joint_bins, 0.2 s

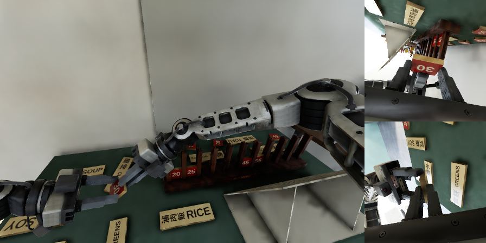R joints 98 27 -113 101 -31 28 21, 395 77 166, -14 82 -56, 10 -55 -83, 9. L joints 73 71 -97 117 -26 29 90, 388 112 157, 16 -92 -34, 98 18 0, 49. Torso joints 353. Base. Camera 128 -19 499, 84 -18 -51, -21 -98 0

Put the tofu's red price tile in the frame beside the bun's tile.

128 128 128 128 128 128 128 0 128 128 128 128 128 128 128 83 128 128 128 128
